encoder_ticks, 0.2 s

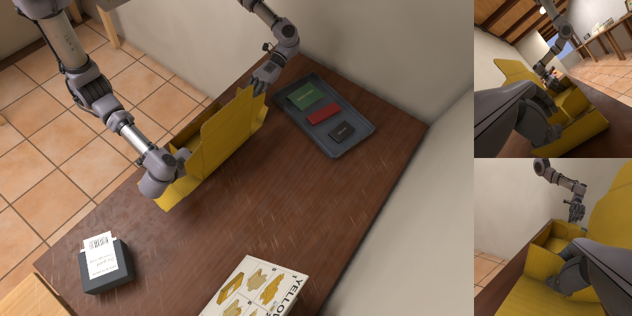R joints -4 0 87 51 -100 -82, 263 -122 821, -34 22 -91, 4 98 22, 0, tips 16 42 124, 21 55 125, 5 56 126, -11 55 121, -29 51 110. L joints -18 31 102 94 -77 -93, 274 229 894, 3 -45 -89, -6 89 -45, 23, tips 15 -32 122, 22 -69 125, 5 -69 125, -13 -69 121, -33 -70 109. Torso joints 693. Base. Camera 730 -385 1769, -31 38 -87, 72 69 5
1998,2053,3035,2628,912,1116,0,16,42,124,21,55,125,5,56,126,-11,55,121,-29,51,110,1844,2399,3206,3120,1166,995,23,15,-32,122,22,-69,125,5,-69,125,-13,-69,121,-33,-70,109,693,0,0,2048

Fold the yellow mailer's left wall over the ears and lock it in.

2004,2050,3008,2621,917,1115,0,16,52,120,20,48,123,5,51,124,-12,54,121,-29,50,110,1855,2418,3149,3161,1159,948,17,16,-38,121,22,-69,125,5,-69,125,-13,-69,121,-33,-70,109,692,0,0,2048
